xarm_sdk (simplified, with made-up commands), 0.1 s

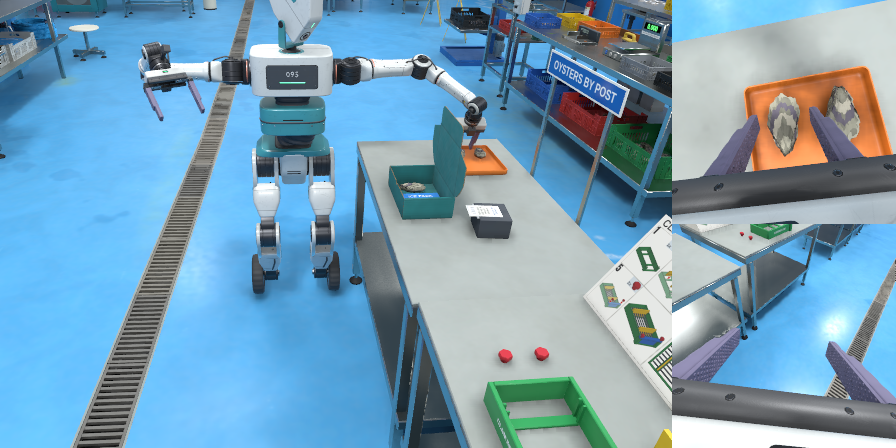R 515 -371 379, 71 40 -58, 49 -87 0, 128. L 80 754 53, -47 2 -88, 3 100 0, 74. Base. Camera 2205 -39 972, -85 9 -52, 10 100 2
right.set_servo_cartesian([515.1, -370.9, 378.7, -180.0, -54.9, 29.1])
right.set_gripper_position(850)
left.set_servo_cartesian([79.9, 754.4, 52.9, 179.9, -28.0, 178.4])
left.set_gripper_position(494)
base.move(0.0, 0.0, 0.0)

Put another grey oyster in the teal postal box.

right.set_servo_cartesian([515.2, -370.9, 378.7, -180.0, -54.9, 29.1])
left.set_servo_cartesian([76.4, 754.4, 35.7, 179.9, -27.9, 178.4])
base.move(0.1, 0.0, 0.0)
